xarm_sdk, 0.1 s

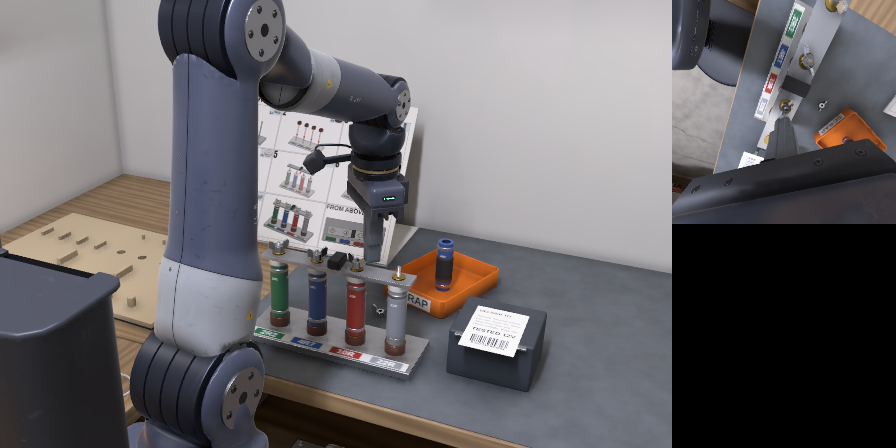R 430 -53 165, 0 1 -100, 76 64 1, 0. Camera -504 -400 652, 84 36 -41, 40 -92 1
arm.set_servo_cartesian([430.4, -52.8, 165.2, 179.7, -0.3, 130.1])
arm.set_gripper_position(0)

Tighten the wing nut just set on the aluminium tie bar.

arm.set_servo_cartesian([411.0, -47.1, 165.8, 179.9, -0.2, 130.3])
